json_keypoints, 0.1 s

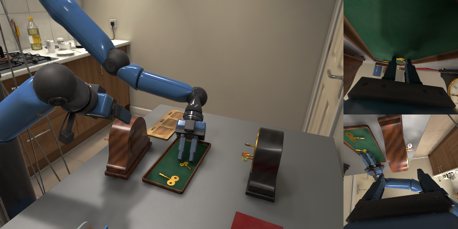R 490 4 198, -10 76 -65, -99 -13 0, 86. L 656 142 22, 15 -77 -62, 98 19 0, 25. Base. Camera 892 -471 493, -38 82 -44, 91 42 0
{"right": {"points": [502.5, -87.4, 275.5, 543.2, 10.5, 198.0, 437.7, -3.4, 198.1]}, "left": {"points": [638.9, 233.9, 97.4, 678.5, 146.1, 22.4, 634.3, 137.7, 22.4]}, "base": [0.0, 0.0, 0.000]}

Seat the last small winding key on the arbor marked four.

{"right": {"points": [502.9, -87.3, 275.4, 543.6, 10.5, 197.9, 438.1, -3.4, 198.0]}, "left": {"points": [639.4, 233.2, 105.8, 678.8, 145.6, 30.5, 634.7, 137.1, 30.6]}}
